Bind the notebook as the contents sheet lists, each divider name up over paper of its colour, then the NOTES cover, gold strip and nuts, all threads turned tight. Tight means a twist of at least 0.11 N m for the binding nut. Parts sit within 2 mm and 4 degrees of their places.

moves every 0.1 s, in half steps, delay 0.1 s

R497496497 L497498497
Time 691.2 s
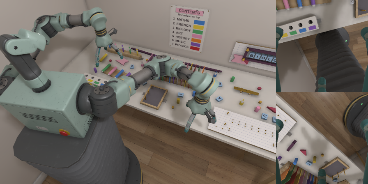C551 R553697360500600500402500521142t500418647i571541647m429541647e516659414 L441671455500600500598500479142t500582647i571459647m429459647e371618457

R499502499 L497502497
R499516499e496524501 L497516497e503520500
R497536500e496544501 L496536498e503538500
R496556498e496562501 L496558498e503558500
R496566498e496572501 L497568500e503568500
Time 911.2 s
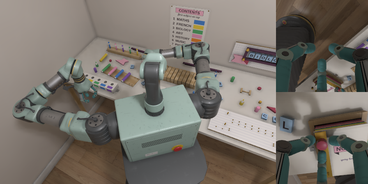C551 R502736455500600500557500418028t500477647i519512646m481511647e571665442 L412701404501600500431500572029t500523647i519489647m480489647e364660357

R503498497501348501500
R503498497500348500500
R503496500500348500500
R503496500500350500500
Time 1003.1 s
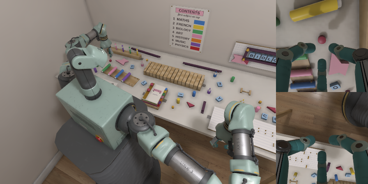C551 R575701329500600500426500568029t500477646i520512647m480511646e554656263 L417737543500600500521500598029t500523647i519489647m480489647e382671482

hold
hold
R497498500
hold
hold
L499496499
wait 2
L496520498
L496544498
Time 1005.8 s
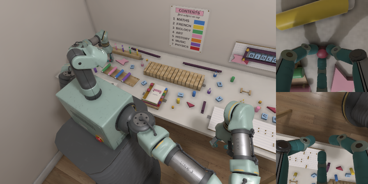C551 R575701329500600500426500568029t500477646i520512647m480511646e554656263 L417751543500600500521500598017t500517646i514492647m486492647e386679481

L499490499
L499474499i485509491
L500446497
L502414493500498500500
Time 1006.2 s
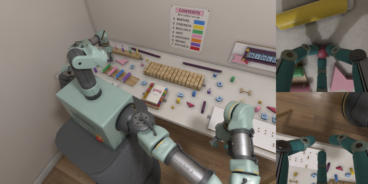C551 R575701330500600500426500568029t500477646i520512647m480511646e554656263 L417748543500600500521500598016t500517646i513492646m486492646e385677481

L510390479500494500500
L524376461500488500500
L540380437500482500500
L556398414500474500500
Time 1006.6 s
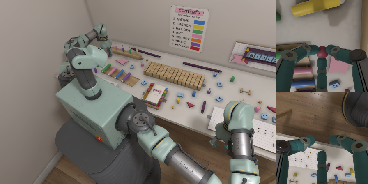C551 R575701329500600500426500568029t500477646i520512647m480511646e554656263 L420731539500600500516500599016t500517646i514493646m486492646e379669481

L568426394499468501500
L575456382499464501500
L580478375499460501500
L583490369499460499500
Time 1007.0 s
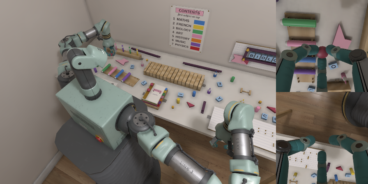C551 R575701329500600500426500568029t500477646i520512647m480511646e554656263 L430723522500600500499500600016t500517646i514493646m486492646e374667480

L586496369499458499500
L586496367499458499500
L586498369499458499500
L586498369499458499500e555534511
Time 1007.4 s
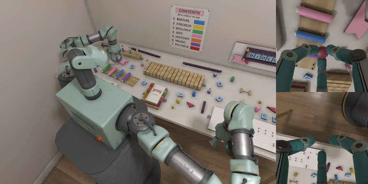C551 R575701329500600500426500568029t500477646i520512647m480511646e554656263 L444722503500600500477500597016t500517646i514493646m486492646e377670481

L586498369499458499500e566540512
L586498369500458500500
L583498369500458500500
L584498371500460500500
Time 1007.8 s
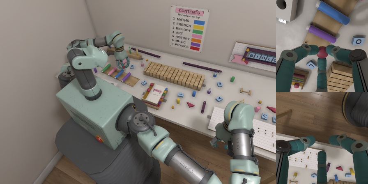C551 R575701329500600500426500568029t500477646i520512647m480511646e554656263 L457722483500600501456499590016t500517646i514493646m486492646e388676482

L583498369499460499500e609522507
L586498369499460499500e616508506
L584496371499458499500e623498502
L584496371499458499500e635498494
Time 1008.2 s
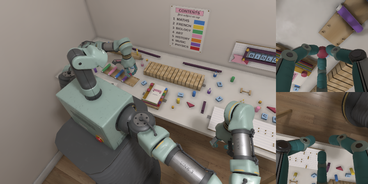C551 R575701329500600500426500568029t500477646i520512647m480511646e554656263 L470722463500600500439500579016t500517646i514493646m486492646e405678483

L583500369499458501500t500487494m515510491e639502487
L583502369499458501500e645508476
L578510376500460500500e638518466
L572516387499464499500
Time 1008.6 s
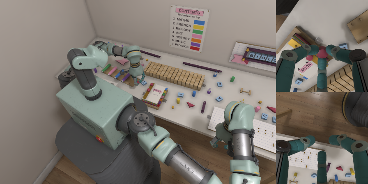C551 R575701329500600500426500568029t500477646i520512647m480511646e554656263 L483723443499600500423499564016t500517646i513493646m486492646e426679480

L556526411499472499500
L534532443499482499500
L516530471
L503520489
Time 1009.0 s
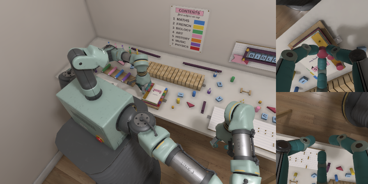C551 R575702329500600500426500568029t500477646i520512647m480511646e554656263 L491727432500600500416500554016t500517646i513492646m486492646e437684475

L499510496
hold
hold
hold
hold
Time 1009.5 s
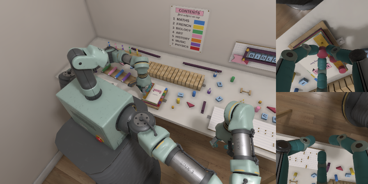C551 R575701329500600500426500568029t500477646i520512647m480511646e554656263 L491729431500600500416500554016t500517646i513492646m486492646e438685475

hold
hold
L496498501
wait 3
L497498500
L497502500
L497508500t500487493i486509492
L497512500
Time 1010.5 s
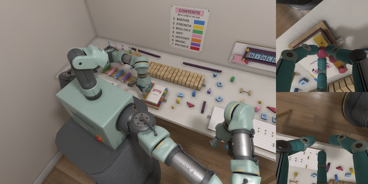C551 R575701329500600500426500568029t500477646i520512647m480511646e554656263 L491729432500600500416500554016t500517646i513493646m486492646e437685475

L497514500
L499514499
L499514499
L499514499
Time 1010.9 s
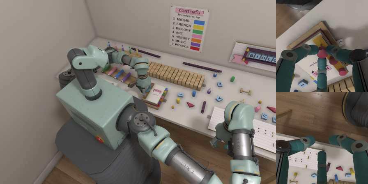C551 R575701329500600500426500568029t500477646i520512647m480511646e554656263 L491732432500600500416500553016t500517646i514492646m486492646e437687474

L499514499
L497514500
L497514500
L497512500
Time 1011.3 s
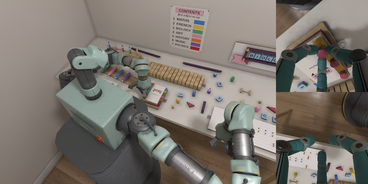C551 R575701329500600500426500568029t500477646i520512647m480511646e554656263 L491734432500600500416500554016t500517646i514492646m486492646e436689474

L497512500
L497510500
L497510500
L496508498
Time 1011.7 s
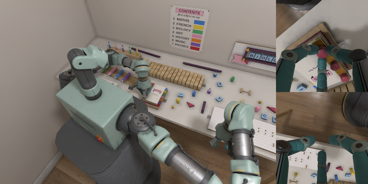C551 R575701329500600500426500568029t500477646i520512647m480511646e554656263 L491736432500600500416500554016t500517646i514492646m486492646e436690474

L497508500
hold
L497498500
hold
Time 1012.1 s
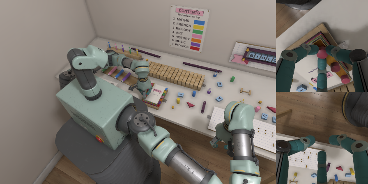C551 R575701329500600500426500568029t500477646i520512647m480511646e554656263 L491737432500600500416500553016t500516646i514492646m486492646e436690474

hold
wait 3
L497498500500506500500
L497498500500518500500
L497498500500540500500
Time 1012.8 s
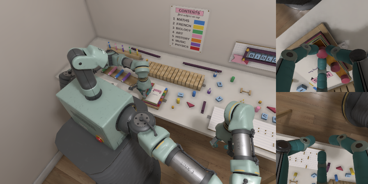C551 R575701329500600500426500568029t500477646i520512647m480511646e554656263 L491737432500600500416500555016t500516646i514492646m486492646e436690474

L497500500500570500500
L497500500500596500500
L497500500500612500500
L497500500500620500500
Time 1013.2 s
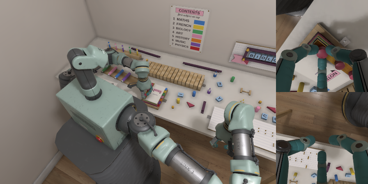C551 R575701329500600500426500568029t500477646i520512647m480511646e554656263 L491737432500600500441500581016t500516646i514492646m486492646e436685475

L497498500500622500500
L499498501499622499500
L499500501499622499500
L499500501499622499500
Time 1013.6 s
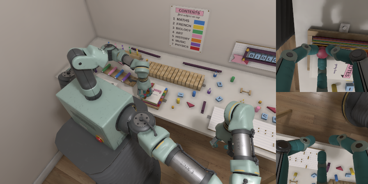C551 R575701329500600500426500568029t500477646i520512647m480511646e554656263 L491737432500600500500500600016t500516646i514492646m486492646e437678477

L499500501500622500500
L499498501500624500500
L500498500500624500500
L500500500500624500500t500488495i485510491m516510490
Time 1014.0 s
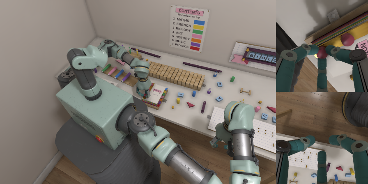C551 R575701329500600500426500568029t500477646i520512647m480511646e554656263 L491737432499600500560500580016t500516646i514492646m486492646e438671478

L500500500500622497500
L499500499500622497500
L499500499499622499500
L499500499500624500500
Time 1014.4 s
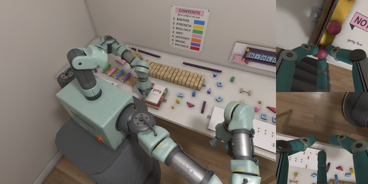C551 R575701329500600500426500568029t500477646i520512647m480511646e554656263 L491737432500600500596500527016t500516646i514492646m486492646e440664478

L499498499500624500500
L499498499500624500500
L499500499500624500500
L499500499499624499500
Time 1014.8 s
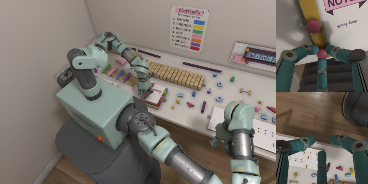C551 R575701329500600500426500568029t500477646i520512647m480511646e554656263 L491737432500600500593500464016t500516646i514492646m486492646e441658477

L499500499499624499500
L499498499499622499500
L499500499500622500500
L499500499500622500500
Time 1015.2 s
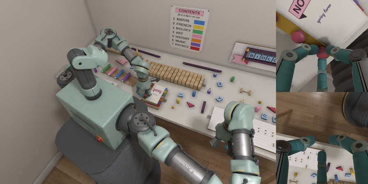C551 R575701329500600500426500568029t500477646i520512647m480511646e554656263 L491737432500600500552500415016t500516646i514492646m486492646e443652476

L499500499500624500500
L499500499500624500500m517509491
L497500497499624499500
L497498497499624499500
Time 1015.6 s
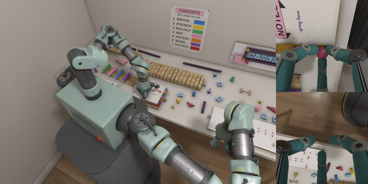C551 R575701329500600500426500568029t500477646i520512647m480511646e554656263 L491737432500600500490500400016t500516646i514492646m486492646e445646475

L496498498499624499500
L497500500500624500500
L497500500500624500500
L497500500501620499500
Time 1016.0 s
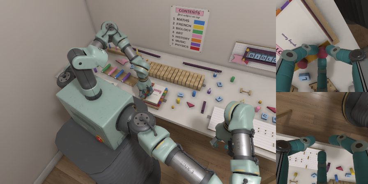C551 R575701329500600500426500568029t500477646i520512647m480511646e554656263 L491737432500600500432500427016t500516646i514492646m486492646e447641473

L497498500500594500500
hold
L497500500500528500500
hold
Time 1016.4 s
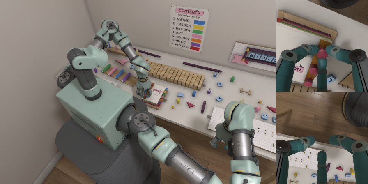C551 R575701329500600500426500568029t500477646i520512647m480511646e554656263 L491737432500600500406500465016t500516646i514492646m486492646e448639471

hold
hold
L497496497500494500500t500490495i487509492m514507492
L497492497500480500500t500496498i494504497m506503497
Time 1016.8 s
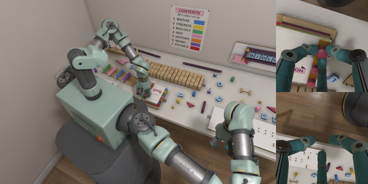C551 R575701329500600500426500568029t500477646i520512647m480511646e554656263 L491737432500600500405500468016t500516646i514492646m486492646e448639471

L497492497500442500500t500501500i501500500m499500500
L497492497499402499500t500502500i501499500m498500500
L497494500500370497500t500503500i502498500m497499500
L497496500500354500500t500504500i503498500m497499500
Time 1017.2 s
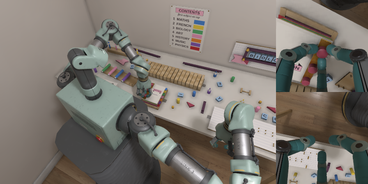C551 R575701329500600500426500568029t500477646i520512647m480511646e554656263 L491736431500600500419500441021t500519646i516492647m484490647e447641473

L497496500500348500500t500502500i503498500
L497498500500346500500t500501500i503498500m498499500
L497498500500346500500t500501500
L497498500500346500500m499499500
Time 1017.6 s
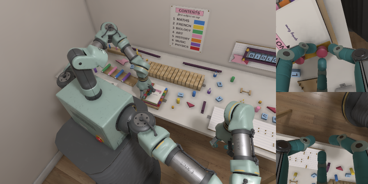C551 R575701329500600500426500568029t500477646i520512647m480511646e554656263 L491736431500600500485500401027t500521646i519490647m481490647e444647475

L497498500500346500500
L497498500500346500500
L497498500500346500500
L497498500500344500500
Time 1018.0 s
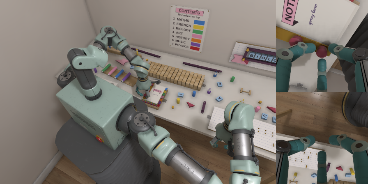C551 R575701329500600500426500568029t500477646i520512647m480511646e554656263 L491736431500600500561500421029t500522646i520489647m481489647e442654477

L497498500500344500500
L497498500500344500500
L497498500500346500500
L497498500500346500500
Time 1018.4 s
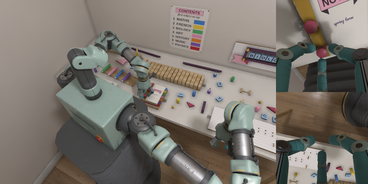C551 R575701329500600500426500568029t500477646i520512647m480511646e554656263 L491736432500600500600500490029t500522646i520489647m481489647e440662478

L499498499500346500500
L499498499500344500500
L497498500500344500500
L497498500500344500500
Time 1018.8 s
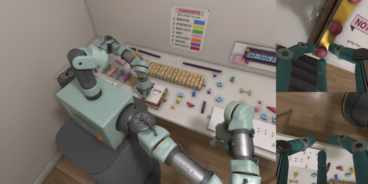C551 R575701329500600500426500568029t500477646i520512647m480511646e554656263 L491736431500600500576500566029t500522646i520489647m481489647e438670478

L497498500500346500500
L497498500500350500500
L497500500500376500500
L497502500500406500500
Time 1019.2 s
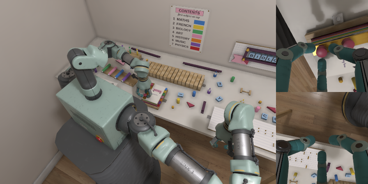C551 R575701329500600500426500568029t500477646i520512647m480511646e554656263 L491736432500600500505500600029t500522646i520489647m481489647e437678477

L497502500500444500500
hold
L496500498500488500500
hold
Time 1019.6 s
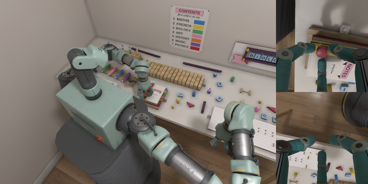C551 R575701329500600500426500568029t500477646i520512647m480511646e554656263 L491737432500600500474500596029t500522646i520489647m481489647e437681476

hold
hold
Lt500496500i496502500m504502500
Lt500495500i495502500m505503500
Lt500495500i495502500m505503500
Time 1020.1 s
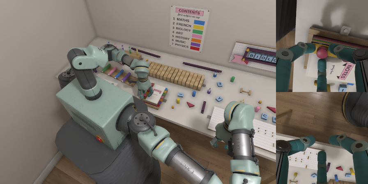C551 R575701329500600500426500568029t500477646i520512647m480511646e554656263 L491737431500600500472500596025t500520646i518490647m482490647e437681476

Lt500495500i495503500m505503500
Lt500501500i495503500m501501500
Lt500498499i497502498m504502498
Lt500494497i493504495m508505495
